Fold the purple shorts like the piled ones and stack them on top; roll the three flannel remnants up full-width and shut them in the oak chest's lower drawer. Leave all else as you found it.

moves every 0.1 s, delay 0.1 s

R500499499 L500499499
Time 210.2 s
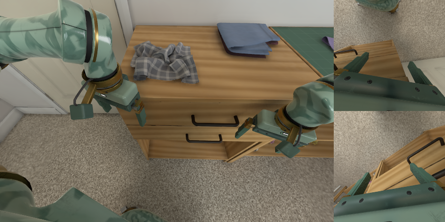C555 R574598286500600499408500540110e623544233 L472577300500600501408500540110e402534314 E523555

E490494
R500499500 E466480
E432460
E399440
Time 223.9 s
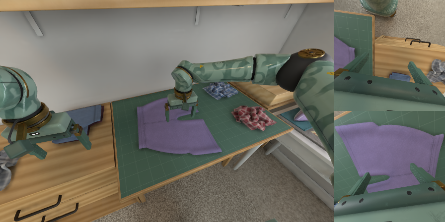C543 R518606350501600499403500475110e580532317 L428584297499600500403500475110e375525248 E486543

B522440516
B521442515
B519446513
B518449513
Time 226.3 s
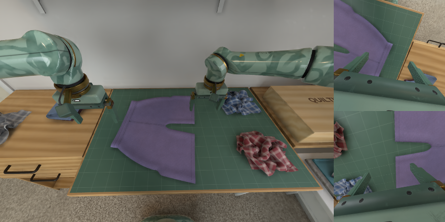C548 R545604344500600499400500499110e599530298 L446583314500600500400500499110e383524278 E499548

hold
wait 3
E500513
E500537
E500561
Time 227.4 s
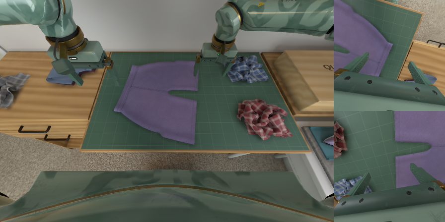C563 R547599347500600499400500500110e600526301 L448578319500600500400500500110e384519284 E500563

hold
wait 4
R500499499 L500499499
Re501501500 Le500501500
R500498500e502503501 Le499503501
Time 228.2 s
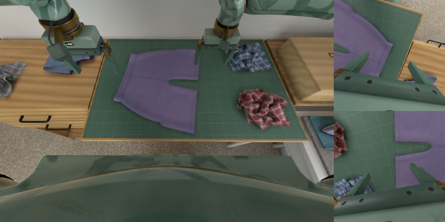C566 R547599348500600499400500500110e600525301 L448577320500600500400500500110e384518285 E500566

Re503505502 L500499500e499506501
Re504506502 Le499507501
R500498499e505507502 L500498500e498507502
Re505508502 L500498499e499508502
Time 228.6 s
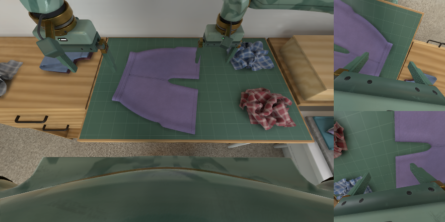C566 R547594346501600499400501500110e601522300 L448573318500600500400500500110e384516283 E500566

Re505509502 Le499510502
Re504510503 Le499510502
Re504511503 Le499511503
Re504509503 Le500509502
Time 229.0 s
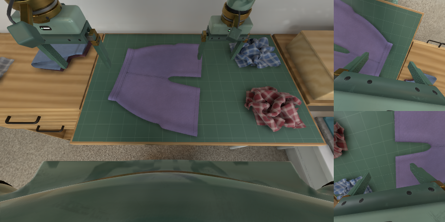C566 R547585342500600500400500500110e603518297 L447564314500600501400500500110e383511280 E500566

R500499499e504510503 Le500509502
Re504512503 L500500499e501511503
R500500500e504511503 L500500500e500511503
Re502509503 Le500509502
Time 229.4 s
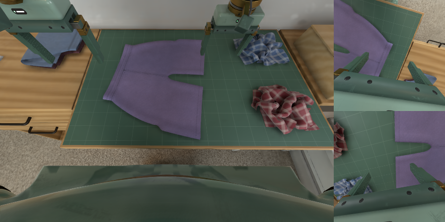C566 R547576337501600499400501500110e605513293 L447555309500600501400500500110e383507276 E500566

Re502508503 L500500499e501507502
R499500499 Le501507503
hold
R500500499e501503501 Le501502501
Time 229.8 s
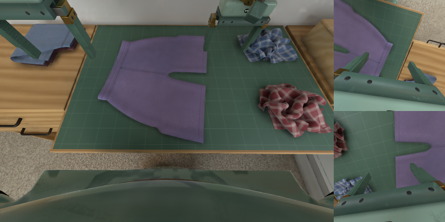C566 R547570333501600499400501500110e606510291 L447548305500600501400500500110e383503273 E500566

Re500502501
hold
hold
hold
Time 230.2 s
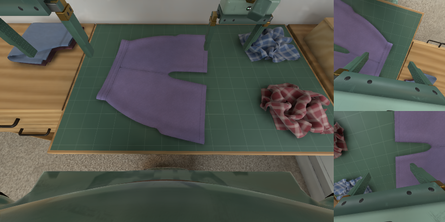C566 R547568333501600499400501500110e606509290 L447547305500600501400500500110e383502273 E500566

hold
B501500500
B505500500
B510500500
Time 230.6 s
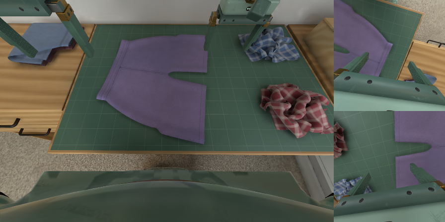C566 R547569333501600499400501500110e606509290 L447547305500600501400500500110e383503273 E500566

B514500500
L500501501 B515500500
B513500500
B509500500
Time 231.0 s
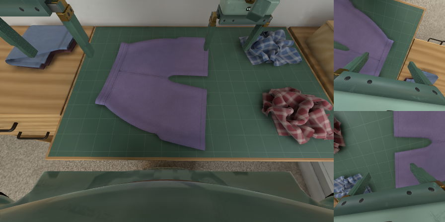C566 R547569333501600499400501500110e606509290 L447547305500600500400500500110e383503273 E500566

R500499499
hold
hold
hold
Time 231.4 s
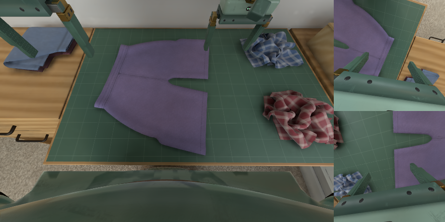C566 R547569333501600499400501500110e606509290 L447547305500600500400500500110e383503273 E500566

hold
R499502505500507500495 L501505508500507500495
R498504511500515500491 L503511516500515500491
R498506515500518500500 L504515521500518500500
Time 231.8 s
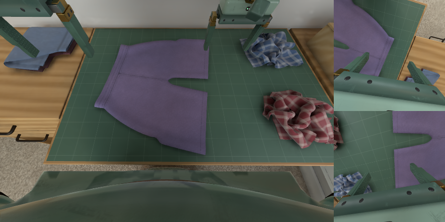C566 R547569334501600499400501504105e605509291 L448548306500600501400500504105e383503274 E500566

R498506515500518500495 L504514521500518500495
R498505514500518500500 L504513520501518500500
R498506514500518500496 L503513520501518500496
R498506514501518500500 L503514521500518500500
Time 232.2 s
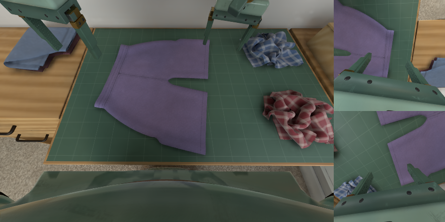C566 R546571340501600499405501530096e602511294 L449554315500600500405500530096e386509280 E500566

R498506514501518500495 L504514521500518500495
R498505514501518500500 L504514520501518500500
R498505514500518500495 L504513520501518500495
R498506514500518500500 L503513520501518500500
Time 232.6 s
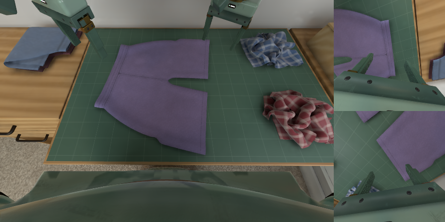C566 R545574346501600499416501554087e598514297 L451560324500600500416500554087e390515286 E500566

R499506514500519500496 L504513521501518500496
R498506514501518500500 L504514521500518500500
R498506514501518500495 L504513521500518500495
R498506514500518500500 L503513520501518500500
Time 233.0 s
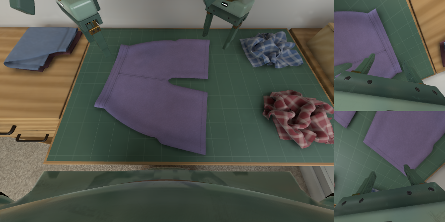C566 R544577352501600499433501575078e594516299 L452566333500600500433500574078e394521291 E500566

R498505514500518501495 L503513520501518500495
R498505514501518500500 L504514520501518500500
R498505514501518500496 L504514520500518500496
R498506514500518500500 L504513521501518500500
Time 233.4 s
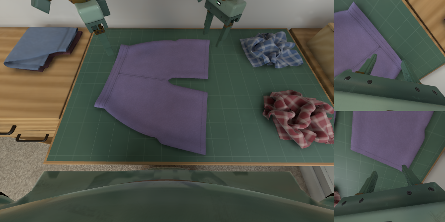C566 R544579358500600499455501589068e589519302 L454572341500600500455500589068e399528296 E500566

R498506514500518500495 L504513521501518500495
R498505514501518500500 L504513521501518500500e515519508
R498505514501518500496 L503513520501518500496
R498506514500517500500 L503513520501518500500
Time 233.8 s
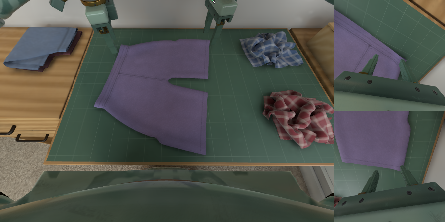C566 R543582364500600499480501598059e583522304 L456578350500600500480500598059e405535300 E500566

R498505514500517500495 L504512521501518500495
R498506514501518500500 L504513521501518500500
R498505513501517500500 L504512519501517500500
R499503508501511500500 L502507512501511500500
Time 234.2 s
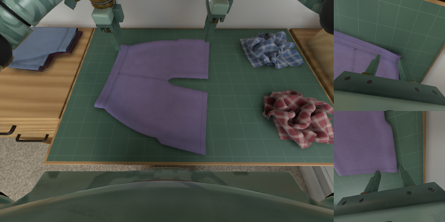C566 R542585370500600499506501600050e576525306 L457584359500600500506500600050e413541303 E500566

hold
L500499500
hold
hold
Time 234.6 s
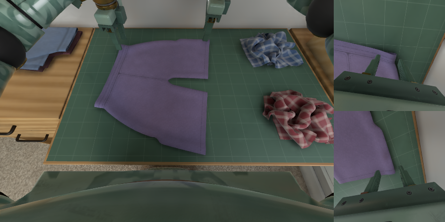C566 R542586373500600500516500599050e573526307 L458586362500600500516500599050e416542304 E500566

hold
hold
L500498499
hold
hold
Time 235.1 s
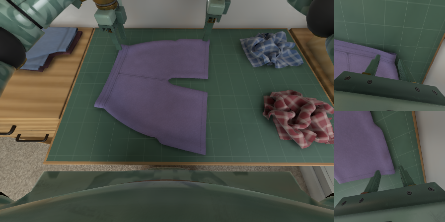C566 R542586373500600500516500599050e573526307 L458586362500600500516500599050e416542304 E500566

hold
E500492
E500472
E500451
E500441
E500453
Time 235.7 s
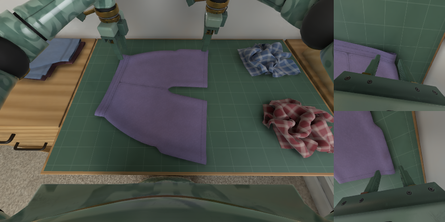C561 R542587371500600500516500599050e573527305 L458587361500600500516500599050e416544302 E500561

hold
hold
hold
hold
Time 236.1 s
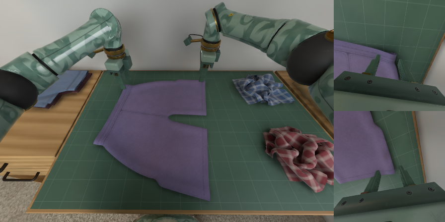C552 R541590369500600500516500599050e573530303 L457590358500600500515500599050e416546300 E500552

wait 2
R500504500 L500504499
R500508500 L500509499
R500511500 L500512499
R500510500 L500511499
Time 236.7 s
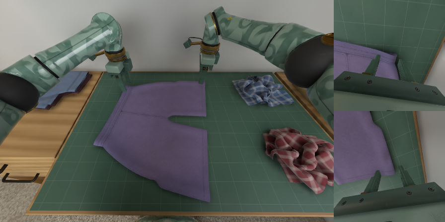C551 R541592369500600500516500599050e572531303 L457592358500600500516500599050e416548299 E500552

R500511499 L500510499
R500510499 L500510499
R500506499 L500506499
hold
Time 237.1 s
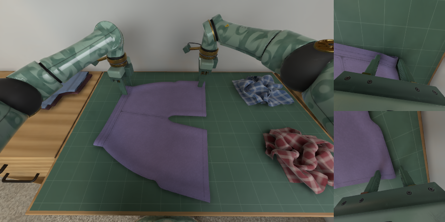C551 R541597369500600500516500599050e572534303 L457597358500600500515500599050e416550299 E500552

hold
hold
R500501500
R500502499
hold
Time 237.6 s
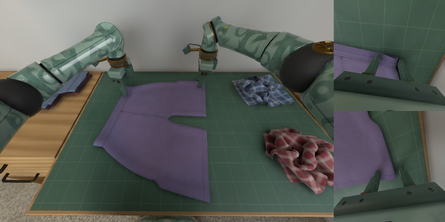C551 R541598369500600500516500599050e572534303 L457597358500600500515500599050e416551299 E500552

hold
hold
R500501500
R500502500
hold
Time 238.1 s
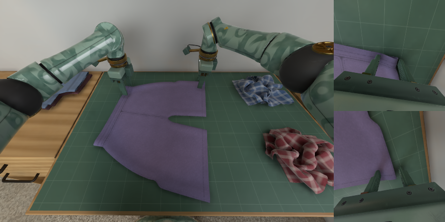C551 R541598369500600500516500599050e572535303 L457597358500600500515500599050e416551299 E500552

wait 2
R500502500 L500502499
R500502499500500500495 L500502499500500500495
L500502498
R500502498500500500494 L500502498500500500493
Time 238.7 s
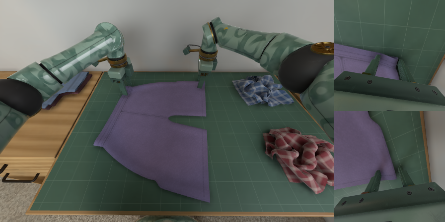C551 R541598369500600500516500599045e572535303 L457597358500600500515500599046e416551299 E500552

R500502497 L500502497
R500503498500500500495 L500502497500500500493
R500502497 L499502497
R500502497500500500492 L499502497500500500495
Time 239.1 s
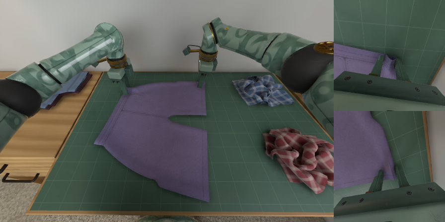C551 R541598368500600499516501599034e573535303 L457597357500600500516500599032e415551299 E500552

R500502497 L499502496
R500502497501500500495 L499502497500500500495
R500502496 L499502497
R500503497500500500495 L499502497500500501494
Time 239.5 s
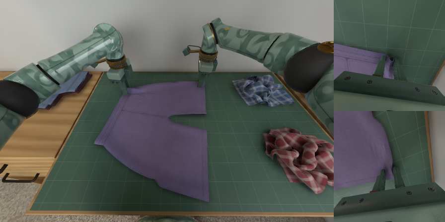C551 R541598367499600500516500599021e575534303 L457597356501600500516500599022e414551298 E500552

R500503497 L499502496
R500503497500500499494 L499502497500500500495
R500502496 L499502496
R500503497
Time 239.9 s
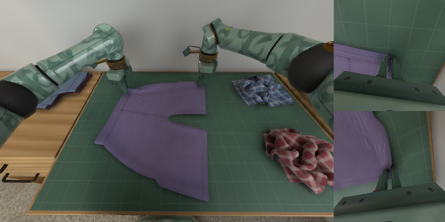C551 R541598366500600500515500599011e576534303 L457597355500600500516500599012e413551298 E500552

L499502497
hold
R500503498499500500497 L500502498500500500496
hold
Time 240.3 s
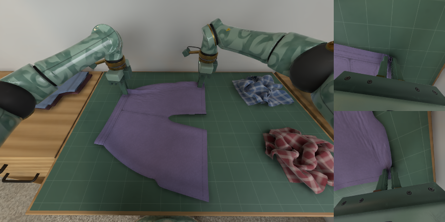C551 R541598365500600501515499599011e577534302 L457597354500600500516500599011e412551297 E500552

hold
R500503498
hold
hold
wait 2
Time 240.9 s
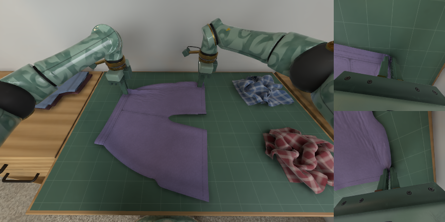C551 R541598365500600500515500599007e577534303 L457597354501600501516499599009e412551297 E500552

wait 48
R501494497 L499498498
R500485494 L499494496
R500478493500500500495 L499491495
R499476493 L499489495
R499476494 L499488495499500500495
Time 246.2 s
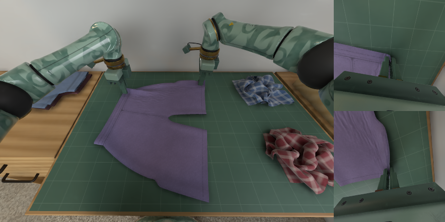C551 R540593363500600500515500599005e579530302 L457595353500600500516499599006e411550297 E500552

R499477493 L499488495
R499478490 L499489495
R499479488 L499489494
R498481487 L499489492
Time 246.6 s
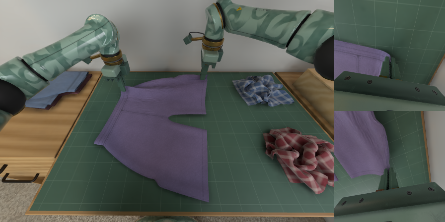C551 R540583360500600500515500599003e582524300 L456590351501600500515500599004e410547297 E500552

R498481487 L499489492
R498480486 L499489493
R498480486 L499489493
R498480487 L499490493
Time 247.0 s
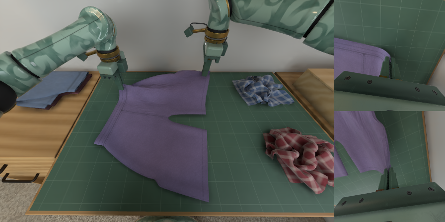C551 R539575355500600500515500599003e585519298 L456585348500600500516500599004e407544296 E500552

R498481486 L498490493
R498482482 L499490491
R497483478 L499491490
R497483476 L498491490
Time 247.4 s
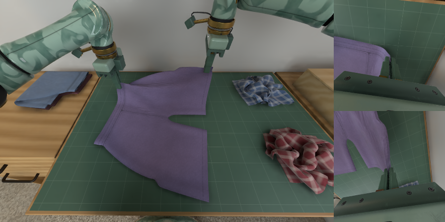C551 R538567349500600500516500599003e588514296 L455581345500600500516500599004e405541295 E500552

R496484475 L498492490
R496484475 L498492489
R496485477 L498492490
R498490486 L499494493
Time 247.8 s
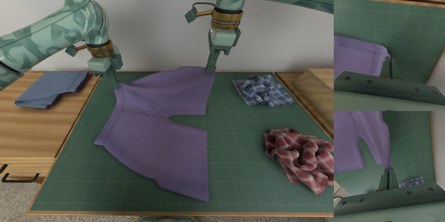C551 R537560339500600500516500599003e593510293 L455578341500600500516500599004e402539294 E500552

hold
R500500499
hold
R500499499
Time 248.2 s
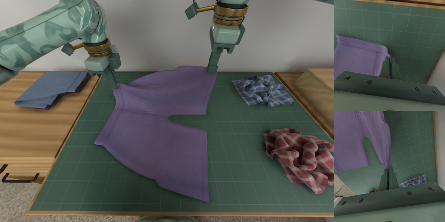C551 R536558336500600500516500599003e594509291 L455577340500600500516500599004e401537293 E500552

hold
hold
hold
hold
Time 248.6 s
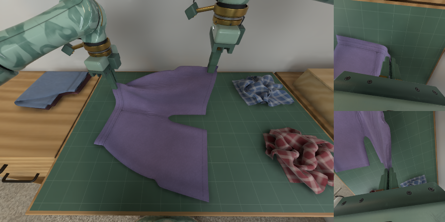C551 R536558336500600500516500599003e594509291 L455577340500600500516500599004e401538293 E500552

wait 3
B499500500
B490500500
B475500500
B459500500
B449500500
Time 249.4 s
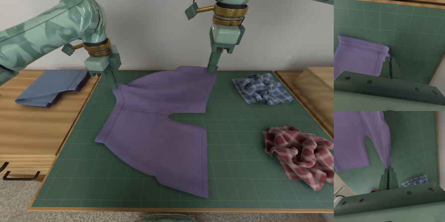C552 R536559335500600499516501599003e594509290 L455577339500600499516501599004e401537292 E500552

B446500500
B449500500
B459500500
B474500500
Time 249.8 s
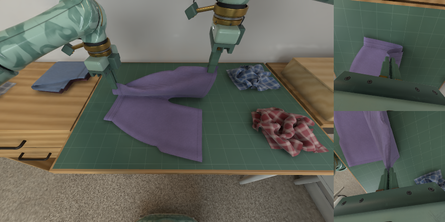C551 R536558336500600500516500599003e594509292 L455577340500600500516500599004e401538294 E500552

hold
hold
hold
hold
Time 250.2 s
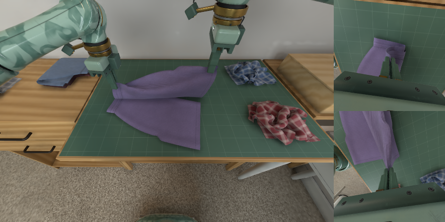C551 R536558336500600500516500599003e594509291 L455577340500600500516500599004e401538293 E500552

hold
hold
hold
hold
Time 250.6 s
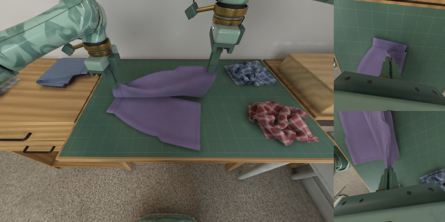C551 R536558336500600500516500599003e594509292 L455577340500600500516500599004e401538293 E500552

hold
hold
R497503490502500500500 L498501498502500500500
R493506481504500499500 L496503497504500500500
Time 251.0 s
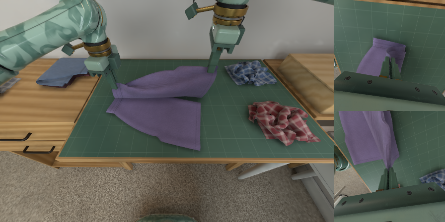C551 R536558336500600500516500599003e594509292 L455577340500600500516500599004e401538293 E500552

R492506477505500499500 L495503495505500499500
R492506477504500499500 L495503496505500499500
R492507477504500499500 L495503496505500499500
R492507477504500499500 L495504496504500499500
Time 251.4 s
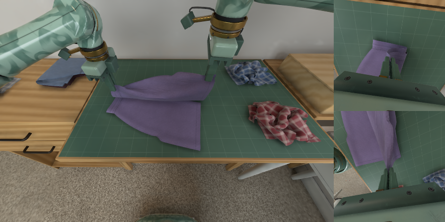C551 R533561328501600506515494599003e597510290 L453578339501600506516494599004e397540291 E500552

R491507477505500500500 L494503496505500500500
R491507477505500500500 L495503496505500500500
R492507478504500499500 L495503496505500499500
R492508478504500499500 L495504496505500499500
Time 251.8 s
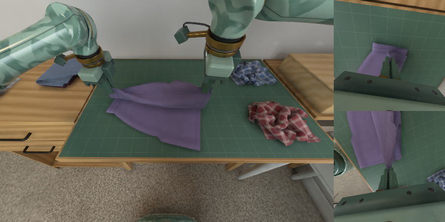C551 R530564318502599513515486598003e599511290 L450580337502599513515487598004e393542288 E500552

R494512480504500499500 L496504496505500499500
R497515483505500499500 L499505495505500499500
R498517484505500499500 L500505495505500499500
R497517484505500499500 L499505495505500500500
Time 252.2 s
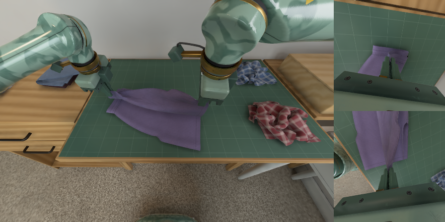C551 R527569310503598520515480597003e598512291 L449582336503598520515480597004e390545284 E500552

R497517484504500499500 L499505494504501500500
R498517485504500499500 L499505494504501499500
R498518485505500500500 L500506495505500499500
R498518484505500500500 L499506495505500499500
